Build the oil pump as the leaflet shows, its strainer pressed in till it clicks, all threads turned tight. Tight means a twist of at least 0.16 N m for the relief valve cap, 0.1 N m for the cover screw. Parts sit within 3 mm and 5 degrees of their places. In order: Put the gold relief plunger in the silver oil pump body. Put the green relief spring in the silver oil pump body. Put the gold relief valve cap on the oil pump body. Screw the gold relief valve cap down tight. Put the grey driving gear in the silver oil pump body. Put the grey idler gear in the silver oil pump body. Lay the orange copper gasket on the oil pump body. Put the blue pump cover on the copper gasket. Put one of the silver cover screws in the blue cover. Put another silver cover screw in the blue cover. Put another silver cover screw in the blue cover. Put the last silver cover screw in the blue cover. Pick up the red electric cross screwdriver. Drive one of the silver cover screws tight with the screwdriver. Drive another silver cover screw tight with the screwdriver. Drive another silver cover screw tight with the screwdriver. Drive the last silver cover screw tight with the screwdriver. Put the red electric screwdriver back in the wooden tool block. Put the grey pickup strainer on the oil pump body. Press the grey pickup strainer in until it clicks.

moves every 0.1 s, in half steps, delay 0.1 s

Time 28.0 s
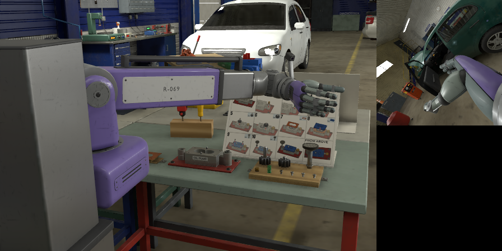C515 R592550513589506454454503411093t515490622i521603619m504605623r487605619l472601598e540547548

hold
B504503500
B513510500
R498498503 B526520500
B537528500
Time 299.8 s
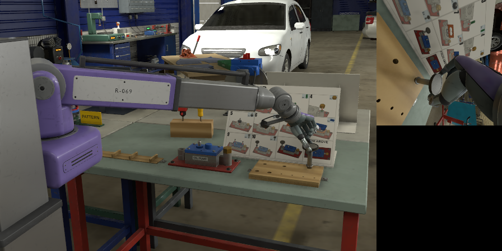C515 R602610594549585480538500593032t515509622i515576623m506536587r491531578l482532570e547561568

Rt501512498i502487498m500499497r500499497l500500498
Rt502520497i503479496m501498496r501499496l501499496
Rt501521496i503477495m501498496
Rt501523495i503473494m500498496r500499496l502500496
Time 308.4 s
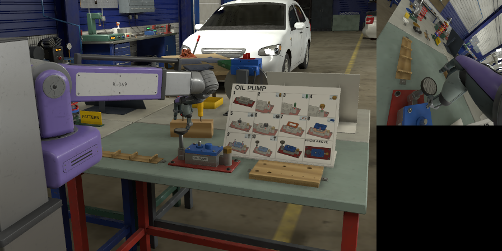C515 R491596633488596524446474580042t515506622i516589622m507536587r492531578l482532570e496551585

hold
R501498498499504509500
hold
R501500498500500500500
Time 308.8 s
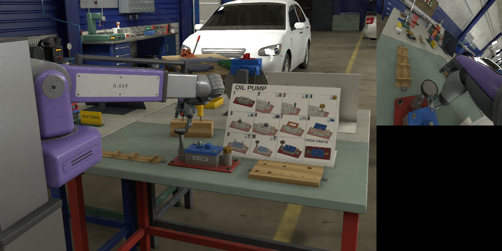C515 R492595633476594523453468583042t515506622i516589622m507536587r492531578l482532570e500553585

hold
hold
Rt504503501i500503499m500500501
Rt530519500i501516496m499507514r499503507l500501502
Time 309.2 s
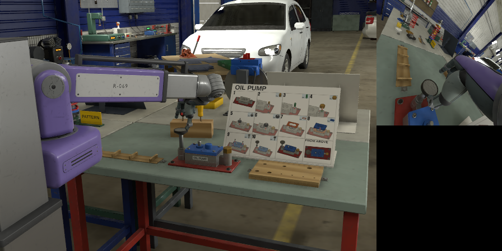C515 R492596633476594523453468583042t515506622i516589622m507536587r492531578l482532570e501554585

Rt551544489i505532487m497547536r496522529l497506514
Rt551566471i508542475m497586527r492569537l487535531
Rt521575456i509535475m499597500r492596514l479571521
Rt491562459i507520482r495586487l480576500
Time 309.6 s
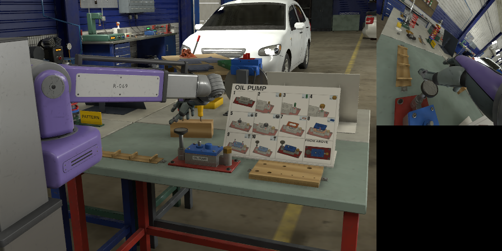C515 R492596633476594523453468583041t573556606i521627606m503597624r486571616l476550595e501554585

Rt480536476r499544481l487552484
Rt490511493i500499501m501507494r500512491
Rt495495506i494479518m500484510r501494505l499504496
Rt494480512i491448529m499439518r502460519l502484511
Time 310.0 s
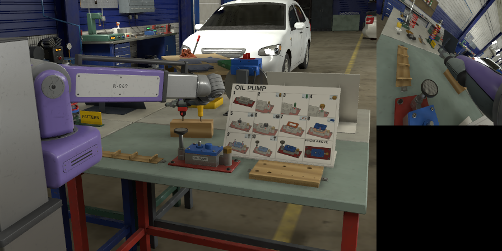C515 R492596633476594523453468583023t559602574i526638595m504642605r483635599l459616586e501554585

Rt483466512i492423523m501409498r505418506l510448515
Rt472457503i497432508m502415472r507410478l517427497
Rt471461494i501459498m501451465r506438466l517437478
Rt481475494i501485497m500484480l516466471
